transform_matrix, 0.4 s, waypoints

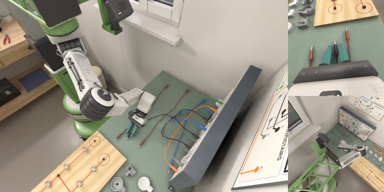R 715 -49 878, 3 -77 -64, -100 -4 0, 23. Base. Camera 994 -226 1691, -39 43 -81, 76 65 -2
matrix: 0.025 -0.999 0.030 0.715 -0.638 -0.039 -0.769 -0.049 0.770 0.001 -0.639 0.878; gripper: 0.023
base: 0.000 0.000 0.000

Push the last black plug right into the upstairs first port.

matrix: 0.033 -0.999 0.031 0.715 -0.640 -0.045 -0.767 -0.050 0.767 0.005 -0.641 0.877; gripper: 0.002
